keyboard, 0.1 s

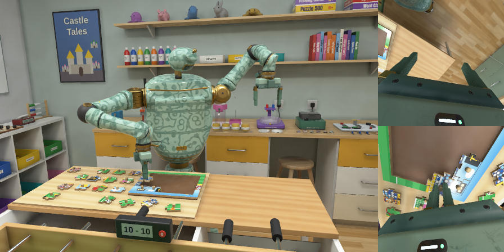R -213 493 1228, 1 100 0, 35 -1 -94, 11. L 386 196 1409, 0 100 0, 99 0 15, 110. Base. Camera 555, -1 21 98, 100 2 0

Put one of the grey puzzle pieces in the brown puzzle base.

R> f1 x11
